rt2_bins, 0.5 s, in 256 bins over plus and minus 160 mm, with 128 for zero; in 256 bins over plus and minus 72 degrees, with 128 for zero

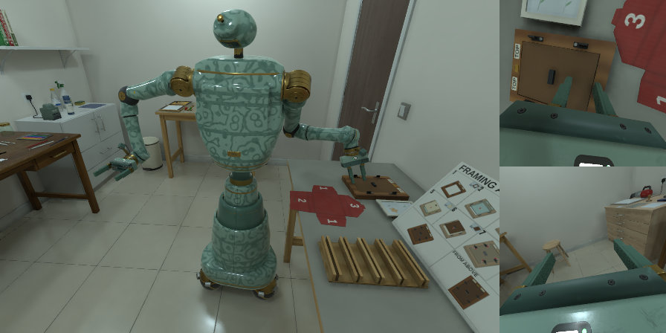R 283 -541 70, 99 -14 -7, -14 -99 -1, 110. L 41 564 51, 27 34 -90, 15 -94 -31, 40. Base. Camera 1053 225 573, -88 -15 -45, -18 98 2

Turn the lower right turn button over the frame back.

0 128 128 128 128 128 128 0 129 123 149 128 128 128 162 128 128 128
